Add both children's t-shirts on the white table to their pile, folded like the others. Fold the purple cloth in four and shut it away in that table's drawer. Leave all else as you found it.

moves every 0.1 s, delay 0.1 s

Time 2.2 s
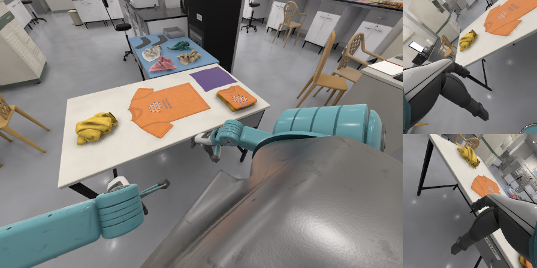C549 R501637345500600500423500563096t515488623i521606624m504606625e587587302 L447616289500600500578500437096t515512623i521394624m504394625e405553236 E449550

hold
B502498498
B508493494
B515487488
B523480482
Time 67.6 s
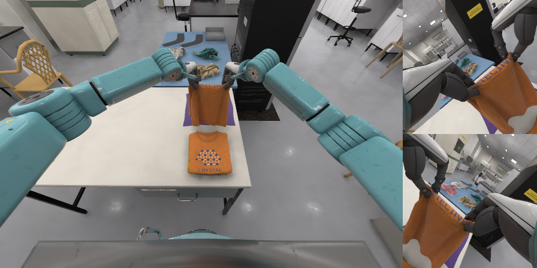C551 R524591390479595523484474595000t509536624i521548625m506555626e583566299 L493592390522595523483527405001t519465625i521448626m505450624e424553306 E500552

R501516482503500500500 L500515483502500499500
R501515481 L499514481502500500500e486510493
R500514481502500501500 L500513480502500500500e487510493
R500513480503500501500 L499513480503500499500e487511492
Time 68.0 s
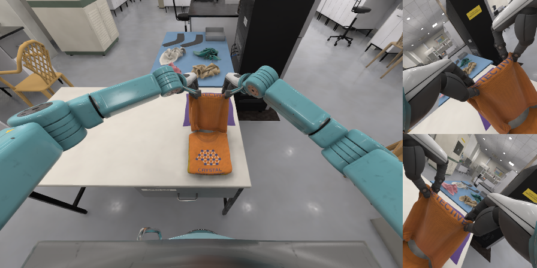C551 R524597384479594526484471594000t509536624i521548625m506555626e586571295 L493597384522594526483530406001t519465625i521448626m505450624e420557304 E500552

R500512479503500500500 L499513480503500499500e488513491
R500511479503499500500 L500511479503500500500
R500511479502499501500 L500511479502500500500
R500511479502500501500 L500511479502500500500
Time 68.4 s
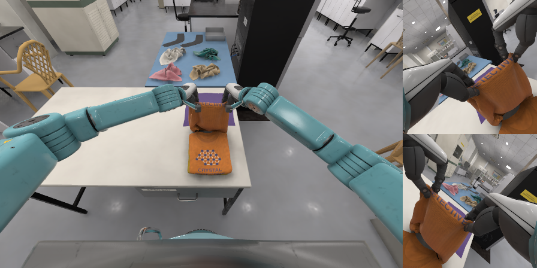C551 R524602375478593530484466593000t509537624i521548625m506555626e591577289 L493602376523593530483534407001t519465625i521448626m505450624e415562301 E500552

R501511479503500500500 L499511479503500499500
R500512479503500500500e510510485 L499512479503500499500
R500513480503500501500 L500513480503501499500
R500514481503500501500 L500514481503501500500
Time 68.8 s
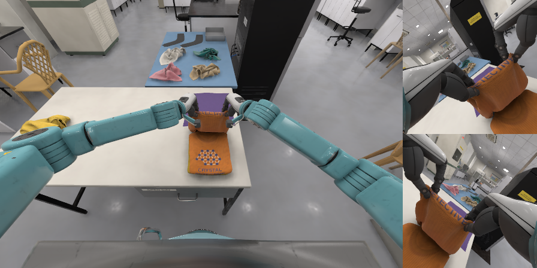C551 R524607367477591534484462591000t509537624i521549625m506555626e595582282 L493607367524591534484538409001t519465625i521448626m505450624e412568297 E500552

R500514481503500501500 L500514481503500500500e494512490
R500514481504500500500 L499514481504500499500e495512489
R500514481504500500500 L500515481504500499500
R500515481504500501500 L500515482504500499500
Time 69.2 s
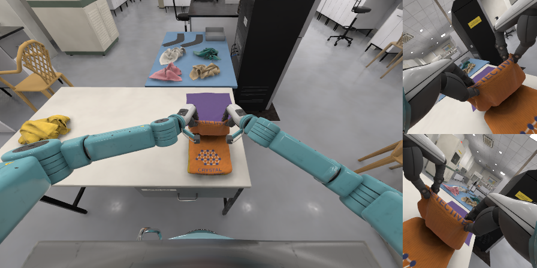C551 R524613359476589539485457589000t509537624i521549625m506555626e597587275 L493612359525589538484543411001t519465625i521448626m505450624e409574292 E500552

R500516482504500501500 L500516482504500500500
R500516482504500501500 L499516482504500500500
R500515482504499501500 L499515481503500499500
R501515481503500500500 L499515481503500499500
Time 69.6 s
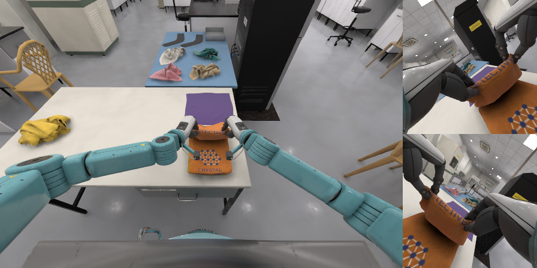C551 R524619351475586544485452587000t509537624i521549625m506555626e598592266 L493619352525586543484548414001t519465625i521448626m505450624e408580286 E500552

R501515481503500500500 L500515482504500499500e498511488
R500515482504500501500 L500515482504500500500
R500516482504500501500 L500515482504500500500
R500516481504500501500 L500516482504500499500
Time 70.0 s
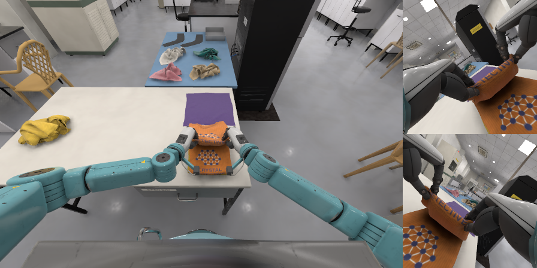C551 R524625344474584548486447584000t509537624i521549625m506555626e598596256 L493625344526584548485552416001t519465625i521448626m505450624e407585280 E500552

R500516481504500500500 L500516482504500499500
R500516481504500500500e497506476 L500515481504500499500
R500514482504500501500 L500515481504500499500
R500513481504500501500 L500514480504500499500
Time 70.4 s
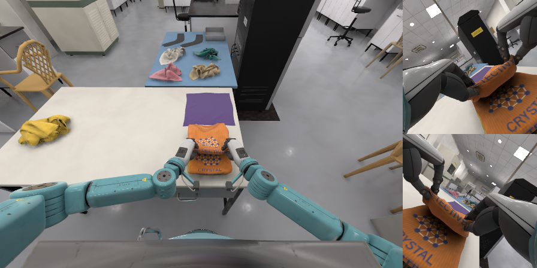C551 R524632336474581553486443581000t509537624i521549625m506555626e596600245 L493631336527580553486558420001t519465625i521448626m505450624e407591274 E500552

R500513480504500501500 L500513480504500500500
R500513479504500501500 L499512480504500500500e500507489
R500512480504500501500 L499511480504500499500
R500509483503500500500 L499509483503500499500
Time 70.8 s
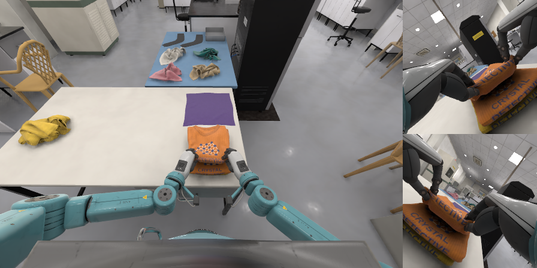C551 R524637328473577557487438577000t509537624i521549625m506555626e593602234 L493637328528577557486562423001t519465625i521448626m505450624e407594268 E500552

R500506488502500500500m499486493 L500507487502500500500
R500503494
L500501498
hold
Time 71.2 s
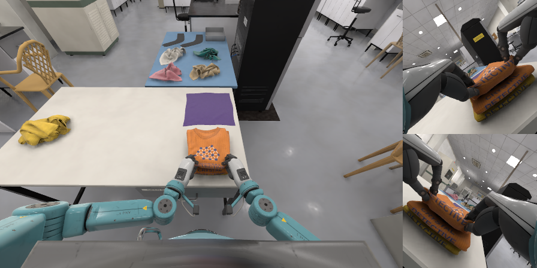C551 R524639324472576559487436576000t509537624i521549625m505555626e591603226 L493639324528576559486564425001t519465625i521448626m505450624e407596264 E500552

R500500500
L500500500
R500500499501500500500 L500500499
R501501497 L500500498501500499500
R501501494502500500500 L500501495502500499500
R501500492503500501500 L501501493503500499500
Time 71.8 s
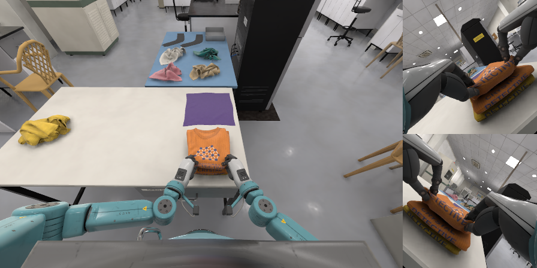C551 R524639323473575560487435575000t509537624i521549625m505556626e590603224 L493639323529575560487565425001t519465625i521448626m505450624e407597263 E500552

R501501492503499501500 L501500493503500500500
R501501493503499500500 L500501494503500500500
R501500496502500500500 L500501496
R500500498
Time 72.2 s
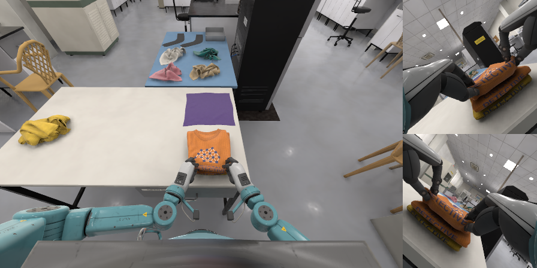C551 R524639320472572563487432572000t509537624i521549625m505556626e589603221 L493639321529572563487568428001t519465625i521448626m505450624e407597262 E500552

hold
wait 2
Rt510534484i497477488m500486493 Lt501465483i497526487m500509496
Rt509522491i498490495m500495496 Lt499477490i499514493m499500498
Rt507499499i500510500m500509499 Lt497499498i500494499m499486501
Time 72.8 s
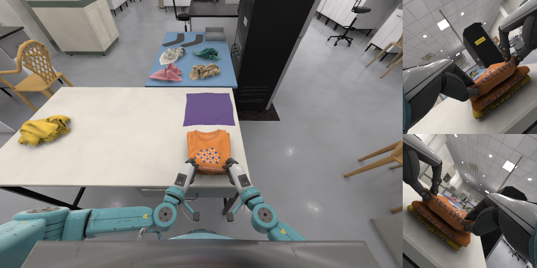C551 R524639320472572563488432572000t508537624i521549625m504556626e588603220 L493639320529572563487568428001t519465625i521447626m506449624e407598262 E500552

Rt507485501i500521501m500513499 Lt496514500i499482500m498481501
Rt507481501i501523500m500516500 Lt496517500i499480499m499483501
Rt503482501i500520499m500512500 Lt497518500i499482498m500487500
Rt501492500i500508499m500506500 Lt499507500i500493499m500494500
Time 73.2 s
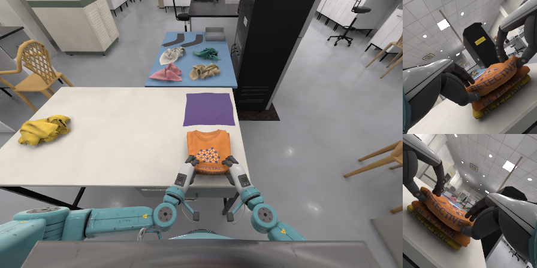C551 R525639320472572563488432572031t515524624i521570626m504570625e589603220 L493639321529572563487568428031t515476624i521430626m504431625e407598262 E500552

Rt500499500i500501500 Lt500501500i500499500
hold
hold
R500497495 L500498495
R501494490 L499494489
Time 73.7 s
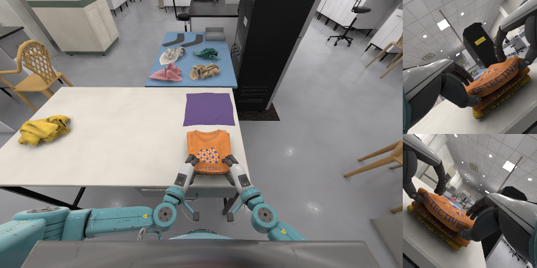C551 R525639320472572563488432572038t516520624i521574626m504574625e589603220 L493639320529572563487568428038t515480624i521426625m504426625e407598261 E500552

R502488486499500500500 L498488485499500500500
R504483486498501499500 L497483485498500501500e490495498
R508477493494502497500 L493479491493499503500
R511475499489502496500 L489476499489498505500
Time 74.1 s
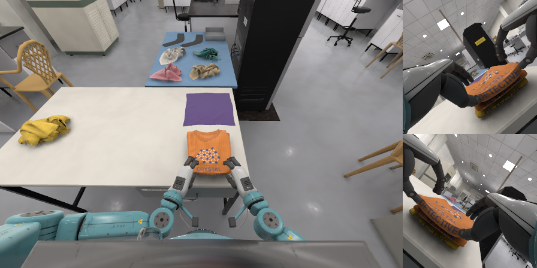C551 R526634315472573563488433573038t516520624i521574626m504574625e592600216 L492635315529573562487567427038t515480624i521426625m504426625e405597260 E500552

R514476502487502495500 L485475503488498505500
R517479502488501495500 L483477503489498505500
R519480502489501495500 L481479503489498505500
R519481503490501496500 L481480504490499504500e485483512
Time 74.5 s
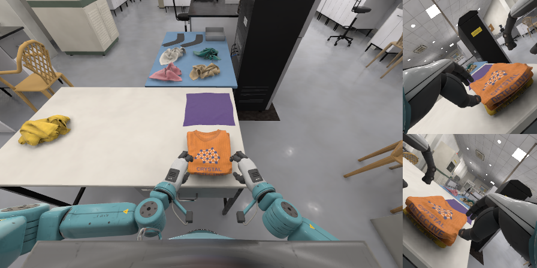C551 R532625315479584551486446583038t516520624i521573626m504574625e603595225 L486625315522584550485553417038t515480624i521426625m504426625e399592262 E500552

R516484503492501497500 L483484504493499503500e487484510
R511489502495501498500 L488489502495499502500
R506494501 L494494501
hold
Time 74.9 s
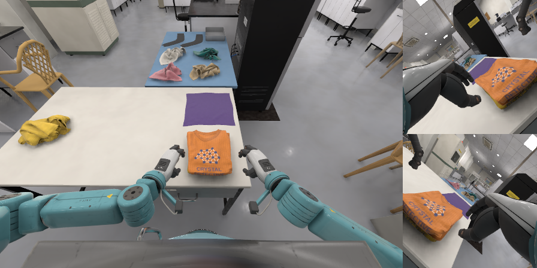C551 R539618315484590541485457589038t516520624i521573626m504574625e611589233 L479618316517590540484542411038t515480624i521426625m504426625e393586266 E500552

hold
L500500500
hold
B500501500
B501505500
B501512500
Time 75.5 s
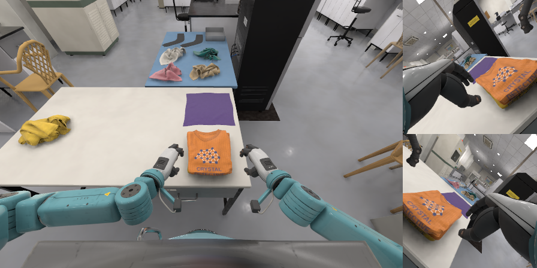C551 R539618315484590541485457589038t516520624i521573626m504574625e611589233 L479618316517590540484542411038t515480624i521426625m504426625e393585266 E500552

B502518500
B502524500
B503529500
B504535499
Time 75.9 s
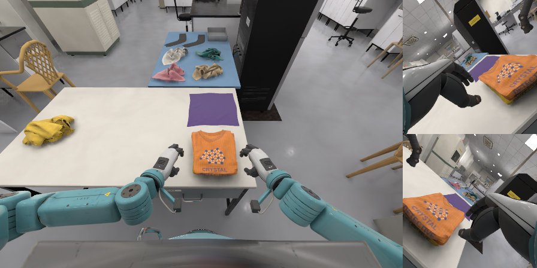C551 R539618315484590541485457589038t516520624i521573626m504574625e611589233 L479618316517590540484542411038t515480624i521426625m504426625e393586266 E500552

B504540499
B504545499
B505549500
B506554500
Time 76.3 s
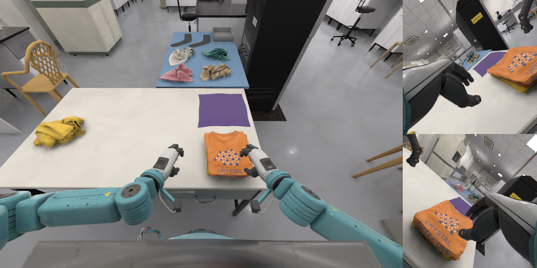C551 R539618315484590541485457589038t516520624i521573626m504574625e611589233 L479618316517590540484542411038t515480624i521426625m504426625e393586266 E500552

B506558499
B506561499
B506564499
B506566499
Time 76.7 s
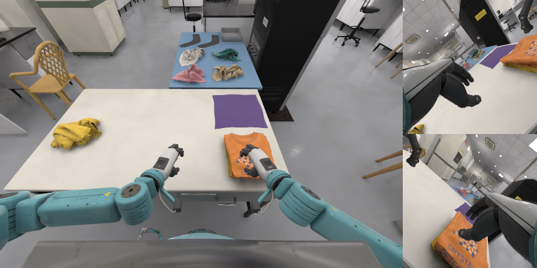C551 R539618315484590541485457589038t516520624i521573626m504574625e611589233 L479618316517590540484542411038t515480624i521426625m504426625e393585266 E500552

B507568499
B507570500
B507572500
B507572499
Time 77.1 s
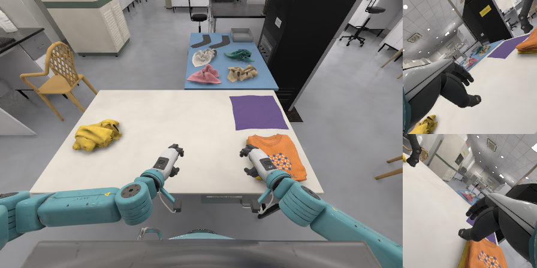C551 R539618315484590541485457589038t516520624i521573626m504574625e611589233 L479618316517590540484542411038t515480624i521426625m504426625e393585266 E500552

B508572499
B508572499
B507571499
B507570499
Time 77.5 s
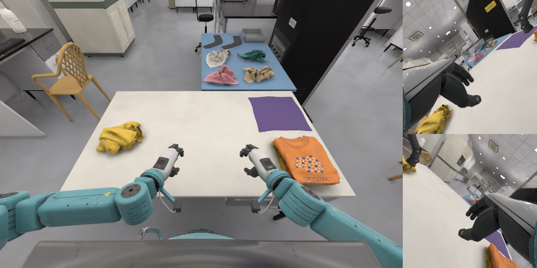C551 R539618315484590541485457589038t516520624i521573626m504574625e611589233 L479618316517590540484542411038t515480624i521426625m504426625e393585266 E500552

B507568499
B506565499
R500500500499500500500 B506562499
B506559500
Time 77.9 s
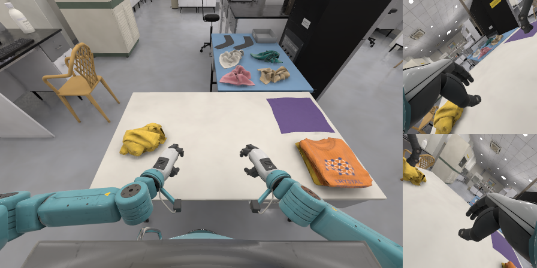C551 R539618315484590541485457589038t516520624i521573626m504574625e612589232 L479618316517590540484542411038t515480624i521426625m504426625e393585266 E500552

B506555500
B505551499
B505547499
B504542500
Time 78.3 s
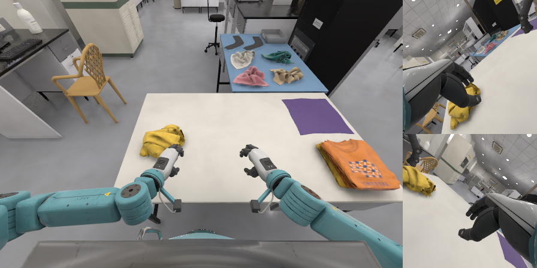C551 R539618315484590540485458589038t516520624i521573626m504574625e612589233 L479618316517590540484542411038t515480624i521426625m504426625e393585266 E500552

B503537500
B503532499
B503526499
B502520500
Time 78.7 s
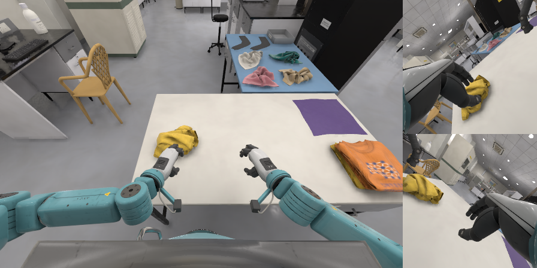C551 R539618315484590540485458589038t516520624i521573626m504574625e612590233 L479618316517590540484542411038t515480624i521426625m504426625e393585266 E500552

B501514500
B501508500
hold
hold
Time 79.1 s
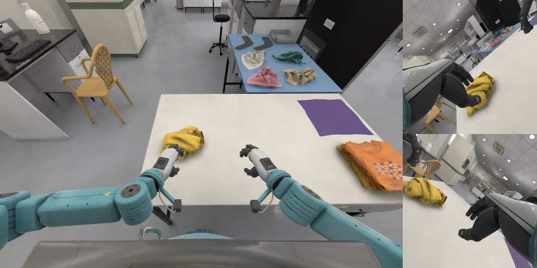C551 R539618315484590540485458589038t516520624i521573626m504574625e612590233 L479618316517590540484542411038t515480624i521426625m504426625e393585266 E500552

hold
hold
hold
hold
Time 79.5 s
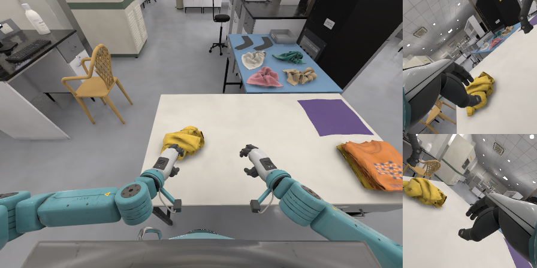C551 R539618315484590540485458589038t516520624i521573626m504574625e611589233 L479618316517590540484542411038t515480624i521426625m504426625e393586266 E500552

hold
R496500506499501500500t499504500i500496500m500496500 L495500503499503501500t500504500i500496500m500496500
R492500514497502499500t500505500m500499500 L490500506498507502500
R487500523496504498500t501515497i500490498m500496499 L483501510497512504500i500497500
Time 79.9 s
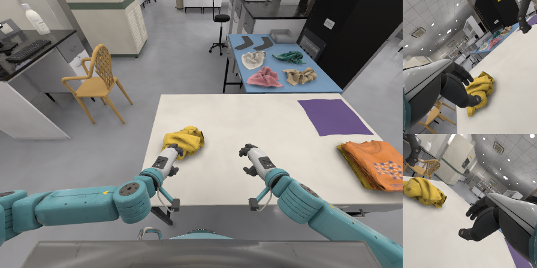C551 R538618317484591539486459590035t515522624i521572626m504572625e610590234 L477618316517591539481541411042t515481624i521425625m504424625e392585266 E500552

R483500529495505498500t500502500i500498500m500499500 L479501513497515505500
R481500531494506498500t500509498i500494499m500496499 L478501514496517505500
R481500530494506498500t499494502i500503501m500499501 L479501514496517505500
R481499529494505498500t499495501 L480502514496517505500
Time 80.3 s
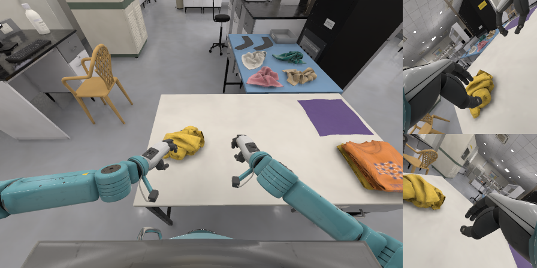C551 R531618328490594533492466594021t516531623i521565625m504569625e599598246 L469619321518594530459535416046t515484624i521423625m504422625e382572266 E500552

R481499528494505498500e468505535 L481503513495517505500
R481500528494505498500t500497500i500502500 L483503514495516504500
R482500528495506498500 L485503514496516504500
R482501527495506498500 L487504514496517505500
